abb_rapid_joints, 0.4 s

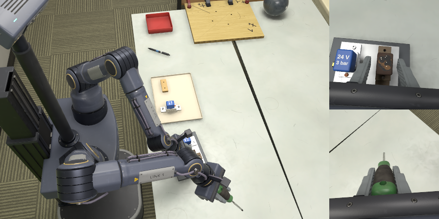R joints 54 18 54 101 -64 43 -118, 539 -382 244, 55 -21 -81, -54 -83 -16, 31. L joints -52 62 -2 89 -68 46 111, 482 -143 83, 60 10 -79, 16 -99 0, 48. Torso joints 440. Base. Camera 301 -703 1220, 7 57 -82, 99 -13 0
T_ROB_R: MoveAbsJ [53.9,18.4,53.6,100.5,-63.9,43.1,-117.8], vmax, fine, tool0;
T_ROB_R: g_MoveTo 31.5;
T_ROB_L: MoveAbsJ [-51.9,62.3,-2.2,89.1,-68.4,46.4,110.8], vmax, fine, tool0;
T_ROB_L: g_MoveTo 48.3;
Set_torso [440.1];
Set_base [0.0,0.0,0.0];

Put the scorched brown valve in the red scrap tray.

T_ROB_R: MoveAbsJ [53.9,18.3,53.6,100.6,-63.9,43.1,-117.8], vmax, fine, tool0;
T_ROB_R: g_MoveTo 1.0;
T_ROB_L: MoveAbsJ [-51.7,62.3,-2.3,89.1,-68.8,45.9,110.6], vmax, fine, tool0;
T_ROB_L: g_MoveTo 8.3;
Set_base [0.0,0.1,0.0];
